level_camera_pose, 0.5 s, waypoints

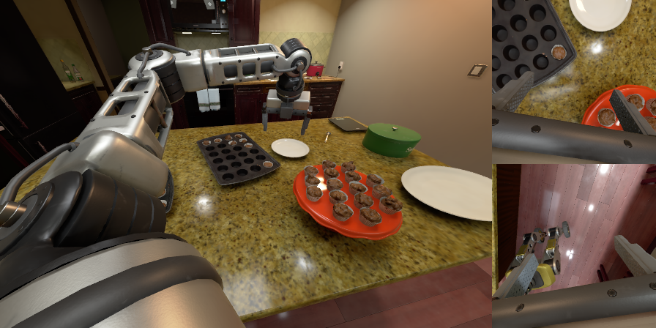R 429 44 -188, 0 100 0, 65 0 -76, 110. L 123 216 502, 8 94 34, 97 0 -24, 110. Base. Head 49 35. Camera 441, 0 58 81, 100 0 0
R607511203500600500565500424110 L531554376508594534597500476110 B500500500 E500500

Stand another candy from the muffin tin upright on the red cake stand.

L530554377508594534597500476110 B499500500
